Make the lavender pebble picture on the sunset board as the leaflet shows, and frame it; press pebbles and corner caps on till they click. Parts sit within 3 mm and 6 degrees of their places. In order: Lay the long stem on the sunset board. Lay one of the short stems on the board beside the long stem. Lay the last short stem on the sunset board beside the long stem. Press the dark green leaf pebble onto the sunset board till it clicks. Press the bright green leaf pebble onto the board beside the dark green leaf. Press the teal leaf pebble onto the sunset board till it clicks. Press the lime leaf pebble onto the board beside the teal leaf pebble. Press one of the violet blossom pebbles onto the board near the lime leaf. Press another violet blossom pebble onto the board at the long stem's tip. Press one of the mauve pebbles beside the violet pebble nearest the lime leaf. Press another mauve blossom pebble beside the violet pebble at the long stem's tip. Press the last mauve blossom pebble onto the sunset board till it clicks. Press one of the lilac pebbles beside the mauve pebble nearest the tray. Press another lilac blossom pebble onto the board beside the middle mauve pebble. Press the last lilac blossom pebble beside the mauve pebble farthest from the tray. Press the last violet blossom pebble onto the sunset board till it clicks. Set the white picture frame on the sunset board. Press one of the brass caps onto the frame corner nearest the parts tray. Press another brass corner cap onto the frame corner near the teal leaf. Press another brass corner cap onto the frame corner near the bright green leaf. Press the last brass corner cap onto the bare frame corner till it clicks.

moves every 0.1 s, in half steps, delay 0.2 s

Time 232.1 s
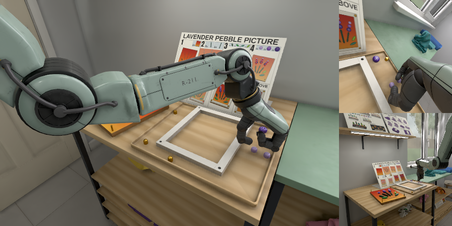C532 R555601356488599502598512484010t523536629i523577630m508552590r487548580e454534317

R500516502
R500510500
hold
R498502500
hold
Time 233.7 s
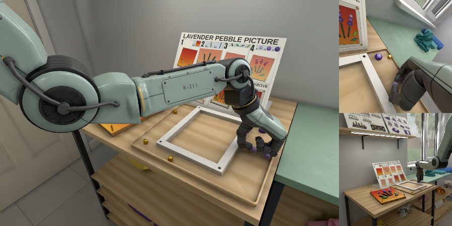C532 R555605356488599502598512485003t522539629i524570631m508552590r487548580e455534317

R500492500m500500496r500500496
R500488500m500500496r500500497
R498482500t501504499i501496499m500500496r500500497
R498472502m500500496r500501497
R495464506
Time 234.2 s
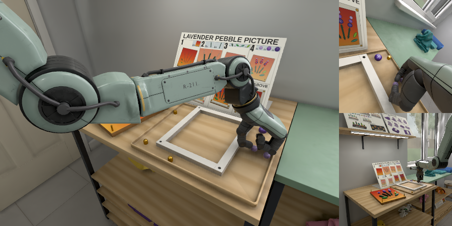C532 R555603356488599502598512485003t522539629i524570631m508552583r487548574e454534317

R484458514t500504498m500501497r500501498
R473458525
R455466541500502502500r500501498
R439478558
R428486569500502500500
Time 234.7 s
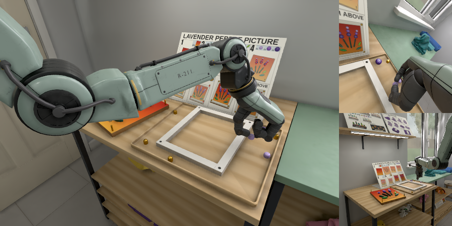C532 R551594359489599502598512485003t522539629i525570631m508553578r487550570e452535317

R422488574500502500500
R417492575
R417494577500502502500
R419496578
R419496578500502502500
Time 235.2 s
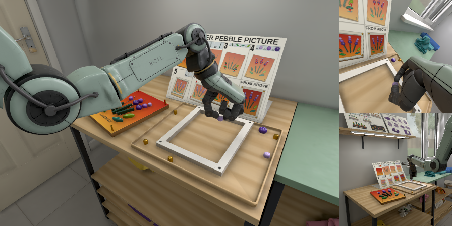C532 R529589380489599502598511482004t522539629i525570631m508553578r487551569e441538323

R419498576500502502500
R417498575500502502500
R417500577500502502500
R419502578
R419506576502502502500
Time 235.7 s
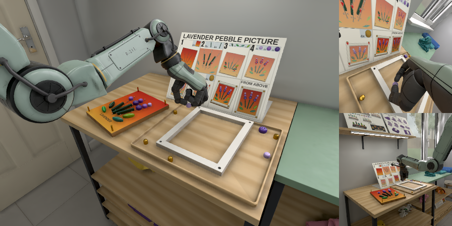C532 R508589400489599502597511480004t522539629i525570631m508553578r487551569e435537330

R419506576
R419508576500502502500
R421508576
R424508570500502500500
R431510563502502500500t501504499i500495497
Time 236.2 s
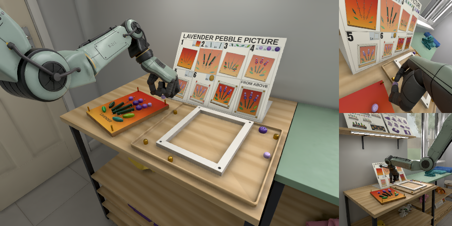C532 R486590421488599502597512478004t522539629i525570631m508553578r487551569e430533343

R444512550
R460512538
R473512527
R484510516
R491508507500502502500
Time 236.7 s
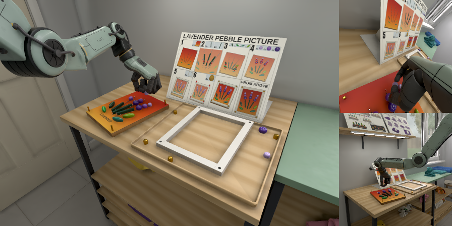C532 R468594438489599502597512477004t523539629i524569631m508553578r487551569e424525357

R496504504
R500502502
R500502500
hold
hold
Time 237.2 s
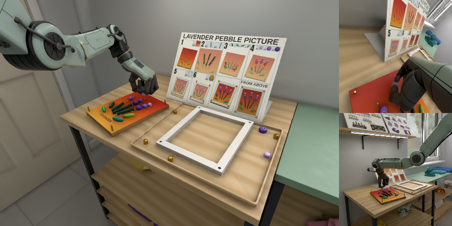C532 R466595440488599503596512476004t523538629i524569631m508553578r487551569e424524358

hold
R500506500
R500512498500500498500
R500516498
R500518498
R500516500502500500500
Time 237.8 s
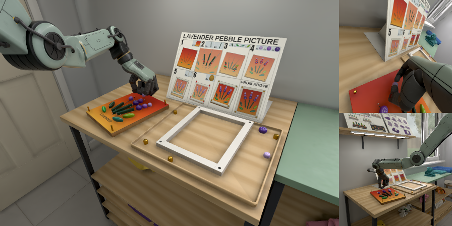C532 R466597440489599503596512476004t523538629i524569631m508553578r487551569e424524358

R500514500
R500508500
hold
hold
R500504500t501506497
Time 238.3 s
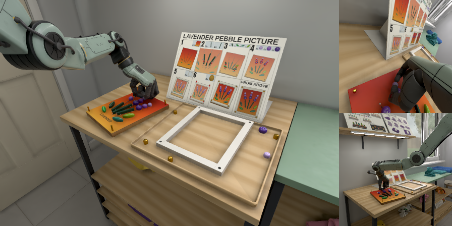C532 R466601440488599503596512476004t523538629i524569631m508553578r487551569e424523358

R500510500t501509496i502492496
R500514500t501511495i502490495m500501499
R500520498r500501499
R500524498m500501499
R500526498m500500499
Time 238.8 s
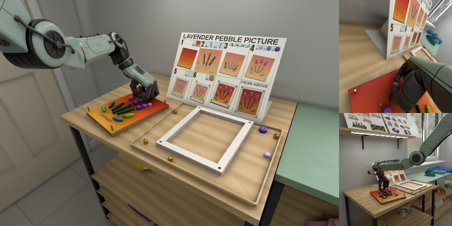C532 R466602440489599504596512476004t523538629i525569630m508554577r487551569e424523359

R498524500t501512495r500500499
R498520500
R498510500
R498498500
R498494500
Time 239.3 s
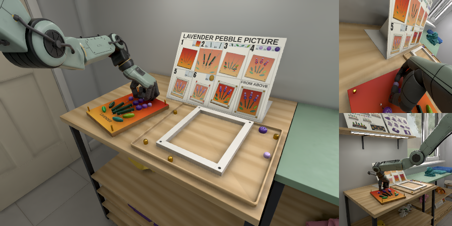C532 R466603440489599504596512476005t522538629i525569630m508554576r487551567e424523359

R498492500
R500490500
hold
hold
Ri502489494
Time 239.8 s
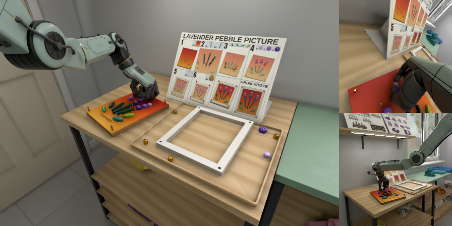C532 R466602440489599503596512476004t522539629i524569631m508554576r487551567e424523359

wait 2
R500498500t501506497i501494497
R500500500t500501500i500500499
Rt500499500i500501500
hold
Rt500498500i500501500
Rt500497500i499505500m500499504r500499504
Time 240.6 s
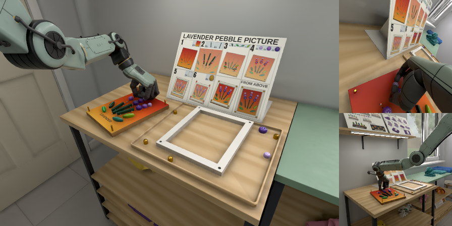C532 R466601440489599504596512476004t522538630i524570631m508554576r487551567e424523359

R500500498t500496499i499507499m500500507r500499506
R498494498t500498499m500500507r500499506
R498486498m500500507r500499506
R500480498t500501500m500499506r500499506
R509470493498498498500r500499505
